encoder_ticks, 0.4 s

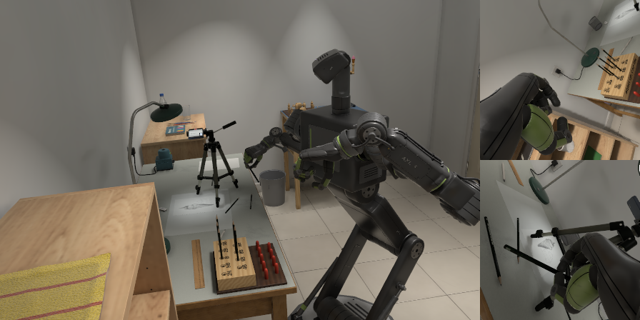R joints -43 10 87 109 99 -77 -82, 93 -573 131, 39 -26 -88, 91 23 34, 0, tips 18 37 106, 19 53 108, 7 45 63, -10 43 56, -22 41 51. L joints 51 76 -11 119 111 -76 -25, 388 274 418, 34 -12 -93, -40 88 -26, 10, tips 18 -29 106, 18 -64 108, 7 -44 74, -10 -40 66, -21 -39 60. Torso joints 412. Base. Camera 952 1002 837, -43 -83 -34, -87 48 -8
1555,2164,3036,3283,3169,1168,1117,0,18,37,106,19,53,108,7,45,63,-10,43,56,-22,41,51,2626,2913,1925,3397,3313,1178,1760,10,18,-29,106,18,-64,108,7,-44,74,-10,-40,66,-21,-39,60,412,0,0,2048

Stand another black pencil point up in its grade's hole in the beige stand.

1592,2104,2935,3388,3230,1093,846,0,19,48,101,22,42,101,7,45,63,-11,43,56,-21,41,51,2621,2916,1928,3398,3314,1181,1758,10,18,-29,106,18,-64,107,6,-43,74,-10,-40,66,-21,-39,60,413,0,0,2048
